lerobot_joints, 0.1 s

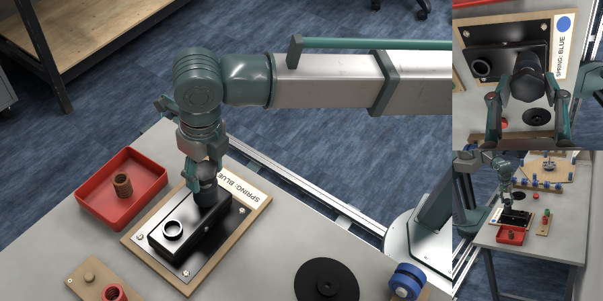R joints 46 96 142 142 0 -96 -133, 565 -528 140, 0 0 -100, -100 5 0, 49. Torso joints 558. Camera 902 -216 782, -49 -38 -78, -61 79 0
{"j1.pos": 45.7, "j2.pos": 96.1, "j3.pos": 141.8, "j4.pos": 141.8, "j5.pos": 0.0, "j6.pos": -96.4, "j7.pos": -132.9, "grip.pos": 51, "t1.pos": 558.4}

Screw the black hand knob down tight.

{"j1.pos": 45.7, "j2.pos": 96.1, "j3.pos": 141.2, "j4.pos": 141.2, "j5.pos": 0.0, "j6.pos": -96.1, "j7.pos": -121.8, "grip.pos": 35, "t1.pos": 558.4}
